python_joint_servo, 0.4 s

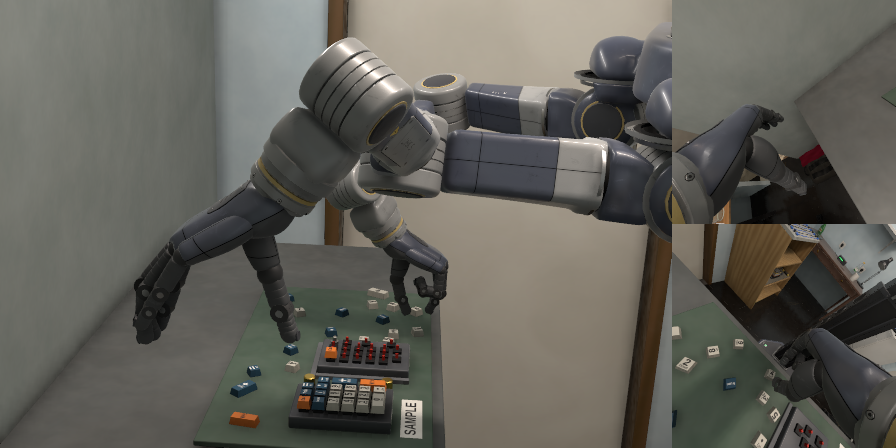R joints 27 86 -105 86 111 -102 -137, 363 -150 57, 0 0 -100, -96 -29 0, 11, tips 15 28 124, 15 66 125, 7 44 74, -10 40 66, -22 39 60. L joints 5 96 70 74 -54 -101 -70, 522 481 288, 0 0 -100, -100 0 0, 96, tips 15 12 123, 21 -106 124, 4 -106 125, -13 -107 122, -28 -104 102. Torso joints 581. Base. Camera 344 1189 607, 11 -95 -30, -99 -12 2
right.servo_j([0.474, 1.496, -1.839, 1.509, 1.941, -1.780, -2.398])
right.gripper.move(0.011)
right.move_thumb(0.015, 0.028, 0.124)
right.move_index(0.015, 0.066, 0.125)
right.move_middle(0.007, 0.044, 0.074)
right.move_ring(-0.010, 0.040, 0.066)
right.move_little(-0.022, 0.039, 0.060)
left.servo_j([0.085, 1.682, 1.216, 1.299, -0.934, -1.769, -1.217])
left.gripper.move(0.096)
left.move_thumb(0.015, 0.012, 0.123)
left.move_index(0.021, -0.106, 0.124)
left.move_middle(0.004, -0.106, 0.125)
left.move_ring(-0.013, -0.107, 0.122)
left.move_little(-0.028, -0.104, 0.102)
torso.move(0.581)
base.move(0.000, 0.000, 0.000)

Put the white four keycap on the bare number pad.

right.servo_j([0.473, 1.488, -1.856, 1.509, 1.929, -1.769, -2.416])
right.move_index(0.015, 0.065, 0.125)
right.move_middle(0.007, 0.043, 0.074)
right.move_little(-0.021, 0.039, 0.059)
left.servo_j([0.085, 1.683, 1.215, 1.298, -0.935, -1.770, -1.217])
torso.move(0.580)
